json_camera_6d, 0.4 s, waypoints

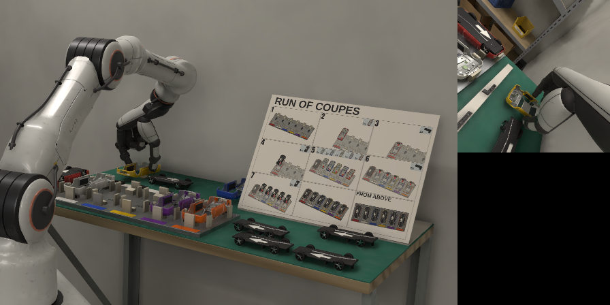R -243 27 2008, 6 92 38, -86 -15 49, 37, tips 21 26 177, 21 107 178, 9 62 105, -14 57 94, -31 55 84. Base. Camera 497, 5 -98 -21
{"arm": {"position": [-0.243, 0.027, 2.008], "rotation": [-0.510, 0.358, -0.782, -0.858, -0.152, 0.490], "gripper": 0.037, "thumb": [0.021, 0.026, 0.177], "index": [0.021, 0.107, 0.178], "middle": [0.009, 0.062, 0.105], "ring": [-0.014, 0.057, 0.094], "little": [-0.031, 0.055, 0.084]}, "base": [0.000, 0.000, 0.000]}

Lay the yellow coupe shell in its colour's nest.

{"arm": {"position": [-0.243, 0.029, 2.009], "rotation": [-0.509, 0.359, -0.782, -0.859, -0.152, 0.489], "gripper": 0.032, "thumb": [0.021, 0.030, 0.177], "index": [0.021, 0.103, 0.178], "middle": [0.009, 0.062, 0.105], "ring": [-0.014, 0.057, 0.094], "little": [-0.030, 0.056, 0.084]}, "base": [0.000, 0.000, 0.000]}
